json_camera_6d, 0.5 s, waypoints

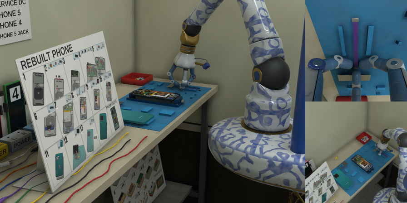R 114 -60 1716, -15 92 37, -82 9 -56, 16, tips 0 -16 132, 14 8 133, -14 8 132. Base. Camera 477, 0 -95 -31
{"arm": {"position": [0.114, -0.060, 1.716], "rotation": [0.550, 0.384, -0.742, -0.822, 0.091, -0.562], "gripper": 0.016, "thumb": [0.000, -0.016, 0.132], "index": [0.014, 0.008, 0.133], "middle": [-0.014, 0.008, 0.132]}, "base": [0.000, 0.000, 0.000]}

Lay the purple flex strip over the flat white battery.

{"arm": {"position": [0.115, -0.056, 1.716], "rotation": [0.551, 0.379, -0.743, -0.823, 0.098, -0.560], "gripper": 0.015, "thumb": [0.000, -0.015, 0.132], "index": [0.013, 0.007, 0.133], "middle": [-0.013, 0.007, 0.132]}, "base": [0.000, 0.000, 0.000]}
